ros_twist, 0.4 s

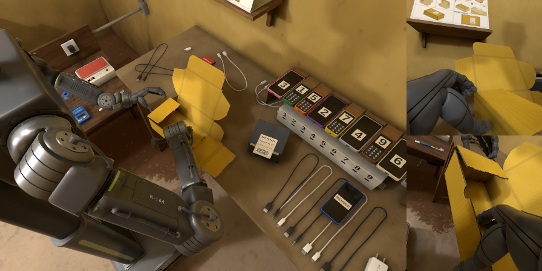R 352 -73 872, -13 -8 -99, 64 75 -15, 81, tips 13 -7 103, 17 89 104, 3 91 105, -11 91 102, -23 88 86. L 395 119 920, 44 -73 -52, -86 -19 -47, 54, tips 11 -6 104, 17 -72 105, 3 -73 105, -10 -73 102, -23 -74 92. Base. Camera 167 -533 1668, 29 46 -84, 77 -64 -9

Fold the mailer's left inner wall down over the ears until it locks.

right_twist: {linear: {x: 0.000, y: 0.000, z: 0.000}, angular: {x: 0.00, y: 0.00, z: 0.00}}
right_gripper: {position: 0.069}
right_thumb: {thumb_x: 0.000, thumb_y: 0.000, thumb_z: 0.000}
right_index: {index_x: 0.000, index_y: 0.000, index_z: 0.000}
right_middle: {middle_x: 0.000, middle_y: -0.003, middle_z: 0.002}
right_ring: {ring_x: 0.000, ring_y: 0.000, ring_z: 0.000}
right_little: {little_x: 0.000, little_y: 0.000, little_z: 0.000}
left_twist: {linear: {x: 0.012, y: 0.010, z: -0.019}, angular: {x: -0.35, y: 0.52, z: 0.18}}
left_gripper: {position: 0.052}
left_thumb: {thumb_x: 0.003, thumb_y: 0.000, thumb_z: 0.000}
left_index: {index_x: 0.000, index_y: 0.000, index_z: 0.000}
left_middle: {middle_x: 0.000, middle_y: 0.000, middle_z: 0.000}
left_ring: {ring_x: 0.000, ring_y: 0.000, ring_z: 0.000}
left_little: {little_x: 0.000, little_y: 0.000, little_z: 0.000}
cmd_vel: {linear: {x: 0.000, y: 0.000}, angular: {z: 0.000}}
